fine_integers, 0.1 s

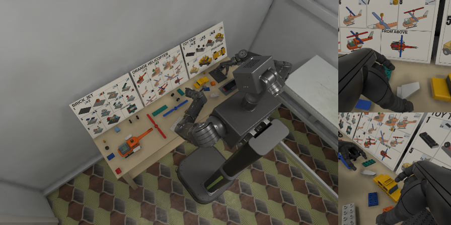R 441 -360 151, -22 50 -84, 90 44 3, 46, tips 12 -1 105, 12 80 106, 5 36 62, -9 34 55, -18 32 50. L 492 -131 63, 31 -53 -79, -87 -49 0, 45, tips 13 0 104, 13 -78 105, 5 -37 62, -9 -34 55, -18 -33 50. Base. Camera -92 565 1404, 35 -30 -89, -61 -79 2
44121,-35983,15059,-13863,-22339,-4462,4646,1239,-101,10463,1241,7967,10551,506,3644,6212,-863,3382,5537,-1808,3229,4997,49205,-13142,6306,23310,-13565,8060,4532,1308,38,10450,1303,-7822,10547,531,-3686,6189,-866,-3415,5522,-1802,-3288,5001,0,0,0

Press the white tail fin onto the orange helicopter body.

44124,-35998,15056,-13873,-22349,-4443,4611,1237,-92,10464,1238,7952,10553,508,3637,6155,-868,3371,5536,-1758,3238,4920,49267,-13103,6306,23312,-13565,8056,4512,1306,32,10448,1302,-7824,10546,532,-3714,6199,-878,-3396,5434,-1775,-3291,5011,-6,-1,-1
